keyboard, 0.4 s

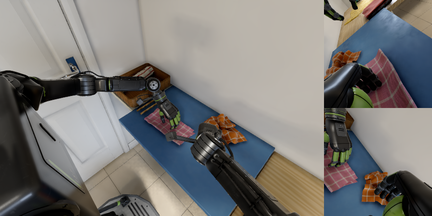R 126 532 327, 5 99 14, 34 -14 93, 42, tips 15 18 124, 21 75 125, 4 76 125, -12 76 121, -28 78 109. L 1 653 513, 1 100 -1, -71 1 70, 44, tips 15 -17 124, 21 -76 125, 4 -76 125, -12 -77 122, -27 -78 110. Base. Camera 669, -3 72 69, 100 4 0

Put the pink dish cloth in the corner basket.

L> x10 thumb 0 -5 -1 index 0 5 0 middle 0 6 0 ring 0 5 0 little 0 3 0
